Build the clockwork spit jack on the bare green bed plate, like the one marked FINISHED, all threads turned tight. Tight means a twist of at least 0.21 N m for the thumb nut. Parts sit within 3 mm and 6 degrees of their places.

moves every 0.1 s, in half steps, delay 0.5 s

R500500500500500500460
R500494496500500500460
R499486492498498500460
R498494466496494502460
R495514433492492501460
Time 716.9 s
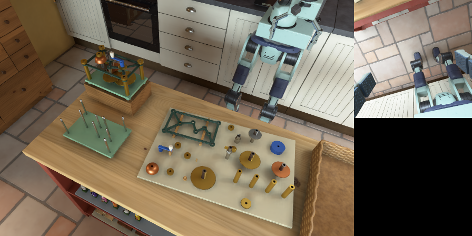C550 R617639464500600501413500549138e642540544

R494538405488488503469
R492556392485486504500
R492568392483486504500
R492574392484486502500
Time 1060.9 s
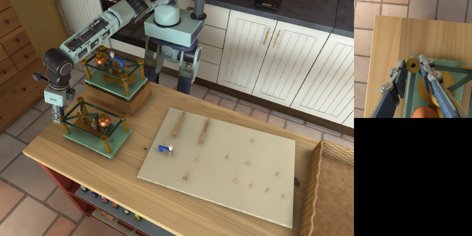C550 R388685405467594503508499600025e462608474

R497500506500394500500e452436549
R498500504500392500500
R496500502500394500500
R494498501500394500500
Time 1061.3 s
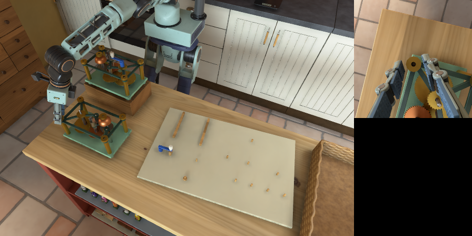C550 R388685405468594492477500597038e466595477

R494498501500396498500
R494500501500400498500
R494502499500408500500
R498502500498434500500
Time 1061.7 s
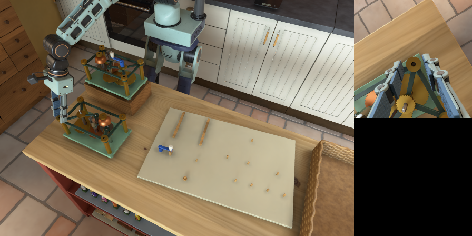C550 R388685406483594471414500551038e452585489

R500502502498472498477
hold
R500502500500504500500
R500502500500528500500
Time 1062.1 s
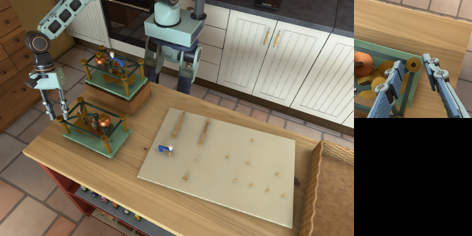C550 R387684406506594467401501485038e438593493

R504502500500564500500
R504502500502588500500
R506502499502602498500e581440477
R506502499502608498500
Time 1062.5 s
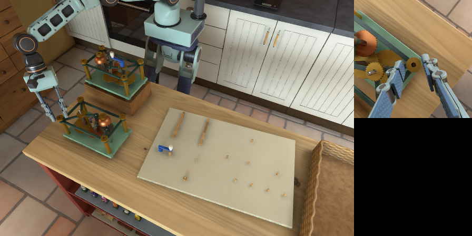C550 R386684406515594469410501457028e433602493

R506502497502608498500
R506502497500608498500
R504502496500610498500
R504502496500606498500
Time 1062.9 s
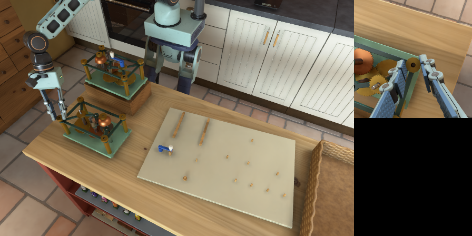C550 R387684406498594466400500508027e445586492

R502502496498598500500
R502500496498586500500
R502500496498556500500
R504500498498520500511
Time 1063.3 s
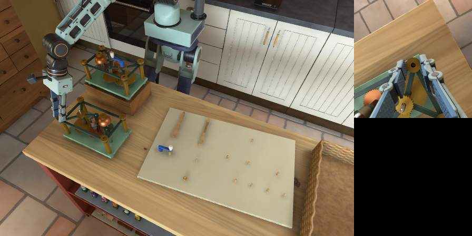C550 R388684406475594477431500572027e460587484

R504500498498496500500
R502500498498484500500
R500500500500452500500
R498500502500416500500
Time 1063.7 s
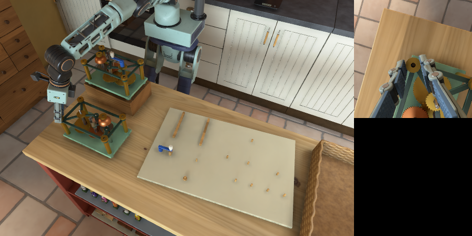C550 R388684405467594500499499600027e464604475

R499500506500398500500
R497500508500396500500e461430548
R498500504500394500500e436454551
R496500502500394500500
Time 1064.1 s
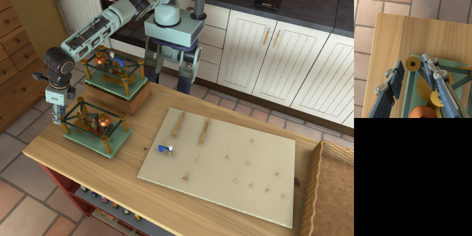C550 R388685405467594499498500600038e465601475

R494500503500394500500
R494500501500394500500
R496500502500398498500
R494502499500406498500
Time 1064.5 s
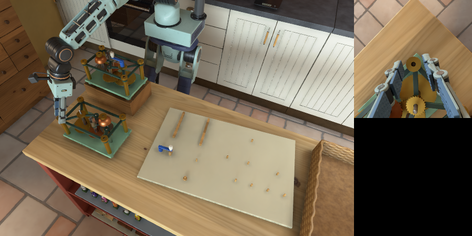C550 R388685406477594476429500571038e458586485

R494502501498430500500
R498502502498464500500
hold
hold
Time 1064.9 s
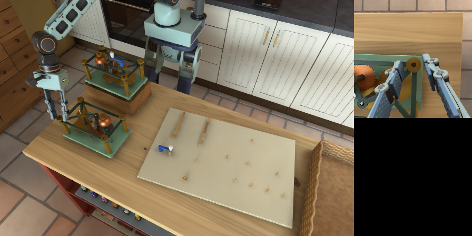C550 R387684406497594467400500507038e443588492

hold
hold
R500500500500502500477
R500500500500510500500
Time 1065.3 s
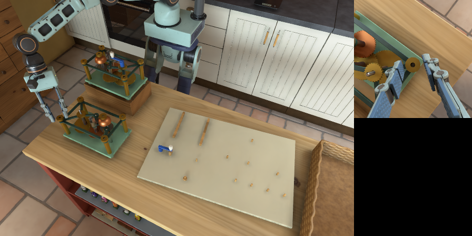C550 R386684406515594469410500457038e433602493

R502500500500542500500
R504500500500574500500
R506500501500592498500
R506500499500604498500e584448471
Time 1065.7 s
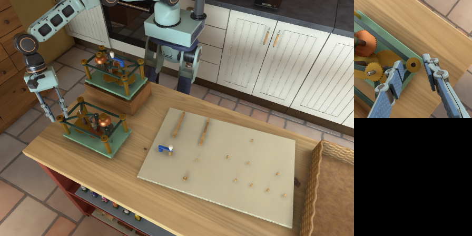C550 R386684406515594469410500457038e433602493

R506500499502608498500
R506500497502608496500
R504498496500608496500
R504498496498608498500
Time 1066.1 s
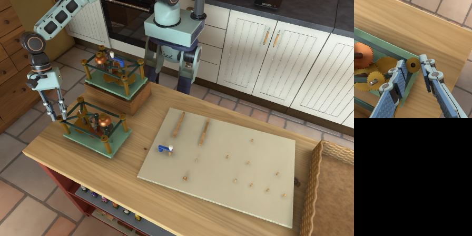C550 R387685406502594465400500495027e442588493

R505498494498604500500
R501498494498596500500
R500498496498578500500
R500498498498540502500
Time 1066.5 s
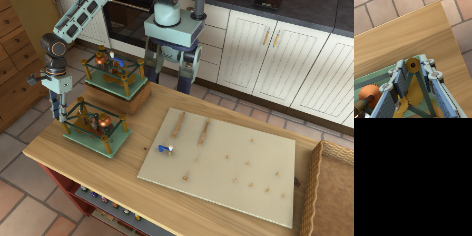C550 R387685406476594476429500570026e461588482

R502498498498508502513
R502498500498490500500
R500498500498470500500
R498502502500434500500
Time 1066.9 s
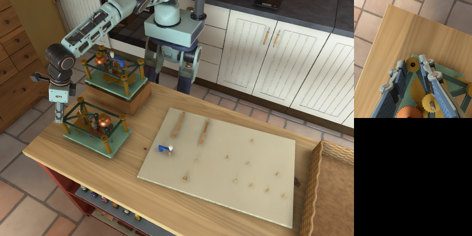C550 R388685405467594500498499600025e463606474

R500500504500404500500
R499500506498396500500
R497500506498392500500e448440551
R496500504500394500500
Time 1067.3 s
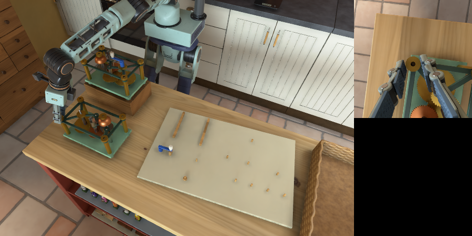C550 R388685405467594502505500600034e463606474

R496500502500392502500
R494498501500392500500
R494498501500396500500
R494500499500404500500
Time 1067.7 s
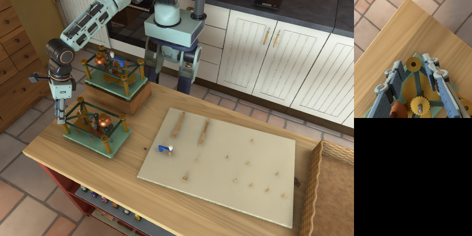C550 R388685406473594481445501583038e463589481

R496502500500412498500
R496502502500446498500
R498504502500482500477
hold
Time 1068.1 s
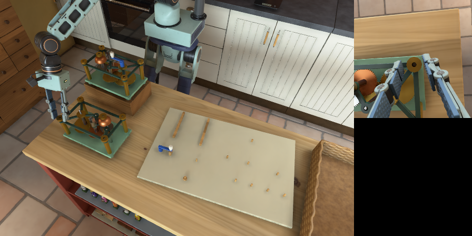C550 R387685406495594467401500517038e446587491

R502500500500508500500
R502500500500540500500
R504500500500576500500
R506500501500598498500
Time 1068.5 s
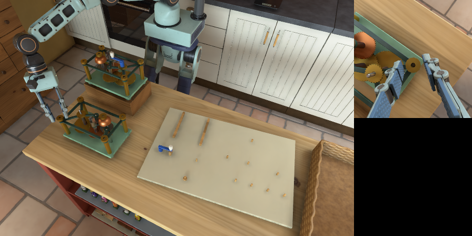C550 R386685406515594469410501457038e433603493

R506500501500606498500
R506500499500610498500
R506500499500608496500
R506500497500610496500
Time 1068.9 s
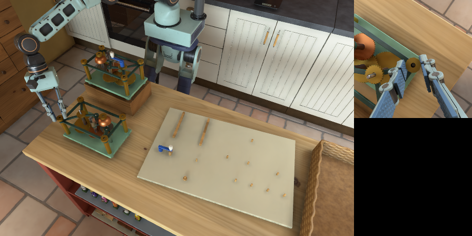C550 R387685406508594467403500477027e438593493

R504500496500610498500
R504498496500602500500
R503498494498596500500
R502498496498580500500
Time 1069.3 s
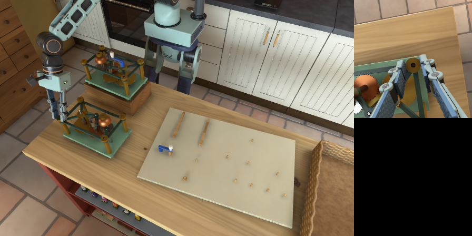C550 R387685406482594471416500554027e457585486

R504498498498540502500
R504498498
hold
hold
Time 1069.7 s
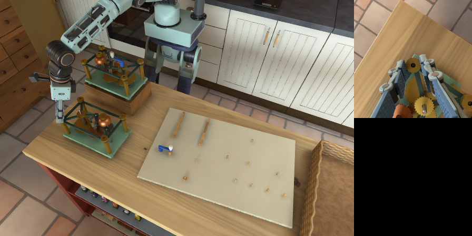C550 R388685405468594491472499596027e465596477

R504498498500492498511
R504498498500478498500
R502498500498444500500e529434511
R500500504498412500500
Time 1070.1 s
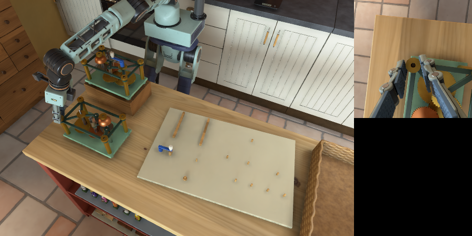C550 R388685405466594503508500600027e463607474

R499500506500398500500
R495500506500392500500
R498500504500394500500
R496500504500392500500
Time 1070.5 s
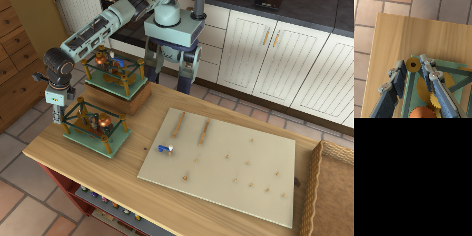C550 R388685405467594498494500600038e466600475

R496500502500394500500
R494500501500394500500
R494500501500400500500
R494500499500408498500
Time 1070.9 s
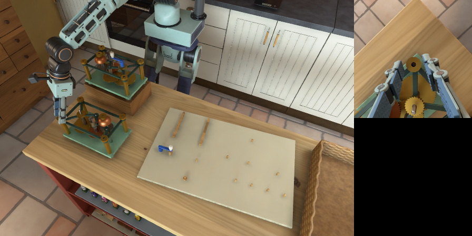C550 R388685406478594475426500568038e456586486

R496502500500436498500
R498504502500472498477
hold
R500500500498504500500
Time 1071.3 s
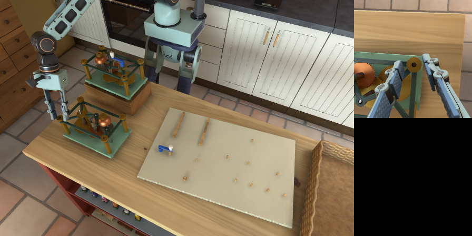C550 R387685406499594466400500504038e442589493

R502500500500530500500
R504500500500568500500e546416501
R506500499500592500500
R506500499500602500500
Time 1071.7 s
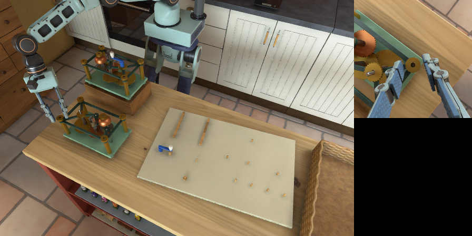C550 R386685406516594470410501457033e433604493

R506500499502606498500
R506500497502610498500
R504500496500610498500
R504500496498608498500
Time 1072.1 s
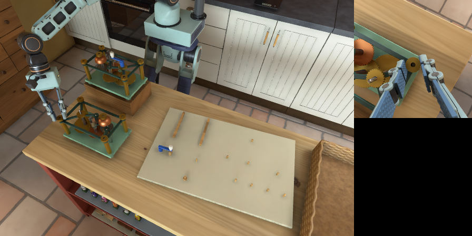C550 R387685406504594466400501490027e441589493

R505500494500604498500
R503498494498598500500
R503498494498588500500
R502498496498552502500
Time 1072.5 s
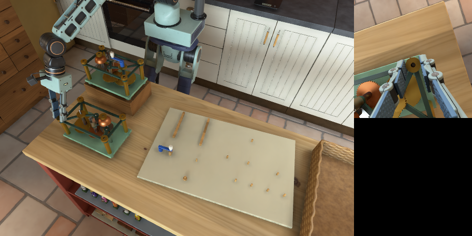C550 R387685406480594473419500558027e456585486

R500498498498516502512
R500498500498494500500
R500500500498478500500
R500502502498444500500
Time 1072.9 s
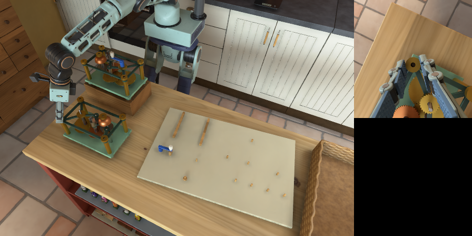C550 R388685405467594499493499600026e464605474

R502500504500410500500
R499498506500396500500e483418542
R498500504500394500500
R496502502500394500500
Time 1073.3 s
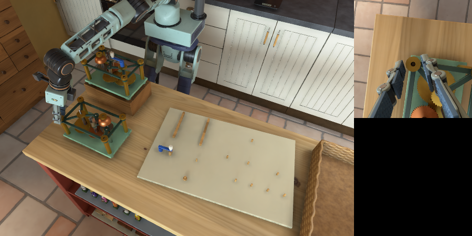C550 R388685405467594502504499600039e464605474

R496500502500394500500
R494500503500392500500
R494498501500394498500
R494500501500402498500
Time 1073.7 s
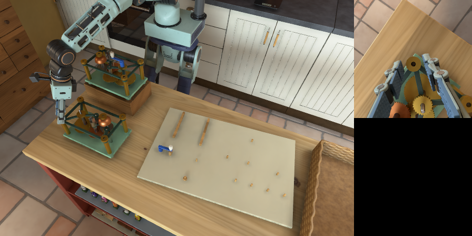C550 R388685406473594480441500581039e461588483

R494502499500408498500
R496502502500434500500
R498504502498472500500
R502500500
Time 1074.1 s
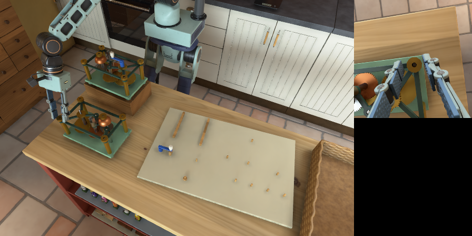C550 R387685406492594467403500523039e447586491

hold
hold
hold
R500500502502502500477
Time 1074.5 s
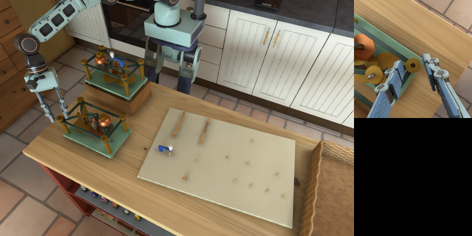C550 R386685406514594469409501460039e433602493

R500500500502510500500
R502500498500540500500
R504500500500574500500
R506498501500594500500e572418490
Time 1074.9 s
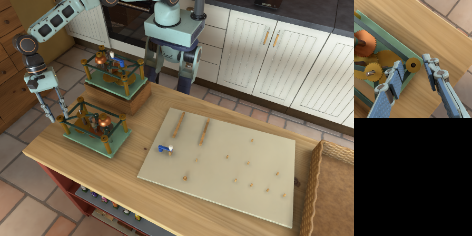C550 R386685406515594469410501457039e433603493

R506498501500604498500
R506498499500608498500
R506498497500610498500
R506498497500610498500
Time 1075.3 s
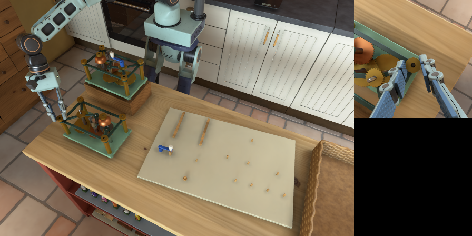C550 R387685406508594467403501477027e435598494

R504498496500608498500
R504496496498602498500
R502496496498596500500
R502496496498578500500
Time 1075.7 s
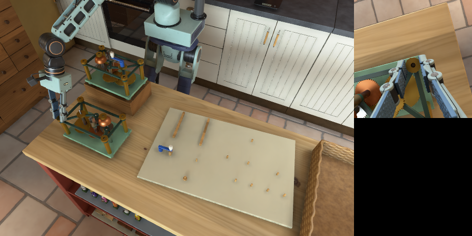C550 R387685406479594474422500563025e457586485

R502496498498542500500
R504496498498508502513
R504496500498492500500
R502498500498472500500
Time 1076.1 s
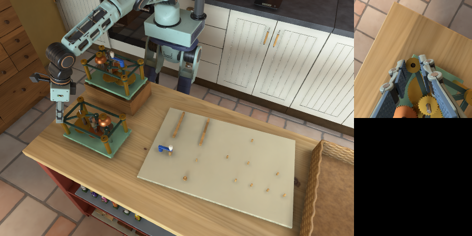C550 R388685405467594497490499599025e465601475

R498502502500436500500
R500502504500406500500
R499500506498396500500e479418544
R498500504500396500500
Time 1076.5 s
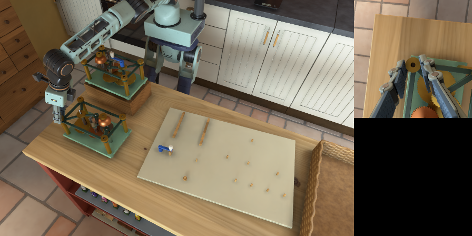C550 R388685405467594502505500600035e463607474

R496500502500394500500
R494498501500392500500
R494500503500394500500
R496500502500396498500
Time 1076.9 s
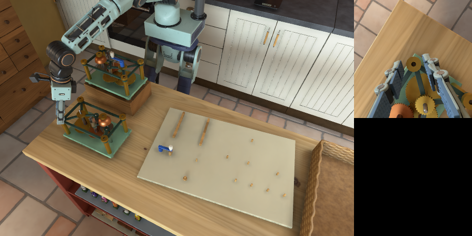C550 R388685406472594482446501584038e464590480

R494500501500400498500
R494502501500410500500
R498502502498442500500
R500502500498478498477
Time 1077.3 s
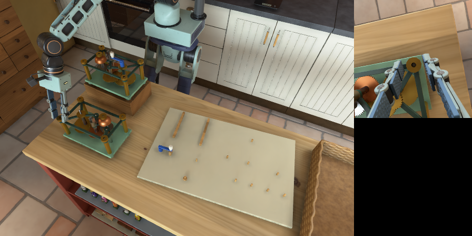C550 R387685406493594467402500520038e446587491

R502500500500498500500
R500502500500508500500
R502500500500536500500
R504500500500572500500
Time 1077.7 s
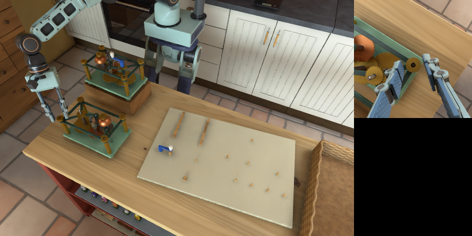C550 R386685406515594469409501459038e433602493

R506500501500596498500
R506500499502604498500e583446473
R506500499502608498500
R506500497500610498500
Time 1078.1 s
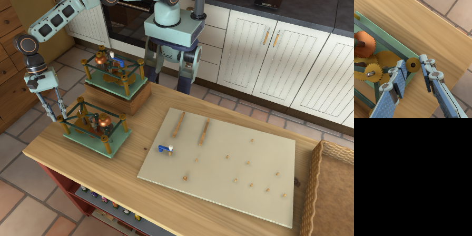C550 R386685406512594467405501468027e435598494

R506500497500610498500
R504500496500610498500
R504500496500604498500
R503498494500596500500
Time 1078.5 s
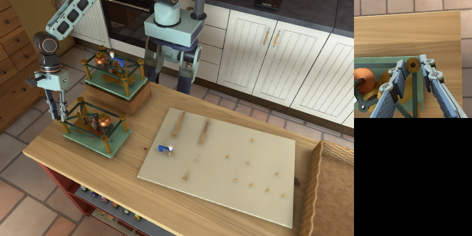C550 R387685406486594469410500543027e452585489

R502498496500582500500
R504498496498544502500
R504498498498514502500
hold
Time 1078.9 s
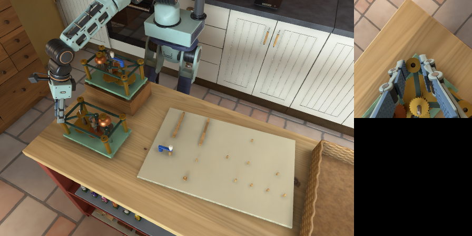C550 R388685405469594490469500595027e465595477

hold
R504500498498490500511
R504500500498476500500
R502500500500444498500
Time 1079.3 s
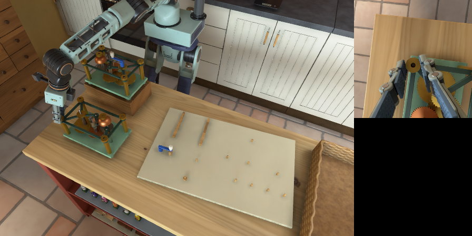C550 R388685405467594503508499600027e462608474

R502500502500410498500e513416528
R502500502500394500500
R500500504500394500500
R496500504500394500500
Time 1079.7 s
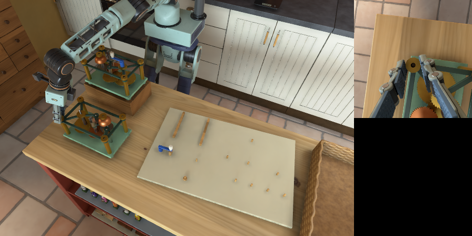C550 R388685405466594501504500600027e463607474

R494498503500396500500
R496500502500396500500
R496500502500396500500
R494500501500402500500
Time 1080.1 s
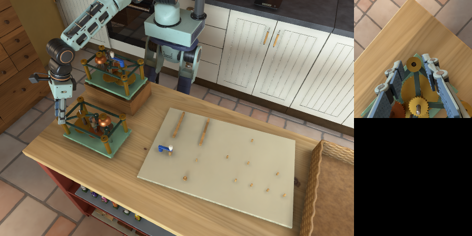C550 R388685406476594477433501574038e461588483

R494502499500408498500
R498502500500436498500
R498502502500472500477
hold
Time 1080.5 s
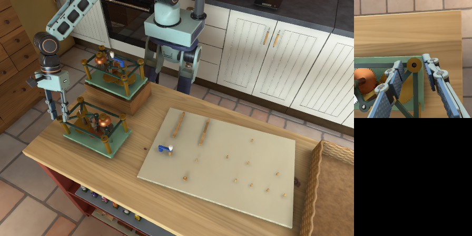C550 R387685406499594466400500504038e442589492

R502502502500504500500
R500502500500528498500
R504502500500562498500
R506502501500588500500
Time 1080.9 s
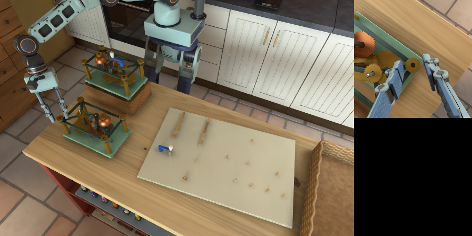C550 R386685406515594469410501457038e433603493

R506502499500600500500e581436479
R506502499500608498500
R506502497502610498500
R506502497502610496500
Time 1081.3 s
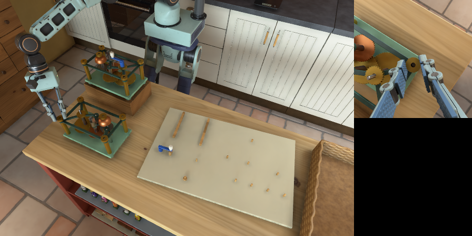C550 R387685406508594466402501480025e437594494

R504502496500608498500
R504502496500606498500
R503500494500598500500
R503500494500588500500
